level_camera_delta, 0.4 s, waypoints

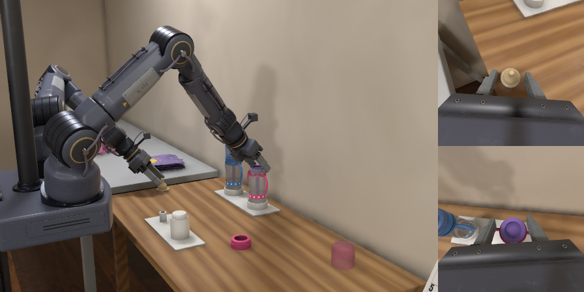R 121 451 1611, 53 75 40, 61 0 -79, 60. L -229 552 1817, 69 72 -3, -5 0 -100, 54. Base. Camera 595, 0 23 97, 100 2 0

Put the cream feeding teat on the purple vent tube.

R501500500500501500500 L513518499500500500476 B500500500
